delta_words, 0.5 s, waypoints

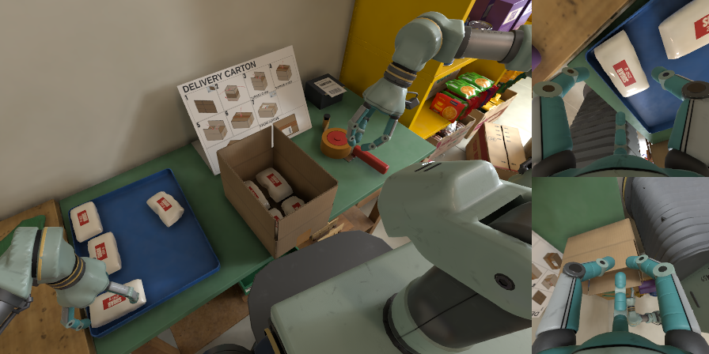R 214 476 490, -35 91 -24, -13 -30 -94, 20, tips 0 -18 146, 16 9 147, -15 9 147. L -361 644 181, 0 100 0, -47 0 88, 97, tips 0 57 146, 49 -28 147, -49 -28 146. Base. Camera 733, -1 78 63, 100 2 0

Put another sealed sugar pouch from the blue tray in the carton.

R right 0t500500500i500500500m500500500 L right 2 down 2 away 2 tipaway 0 close 1t500500499i500500500m500500500 B500500500
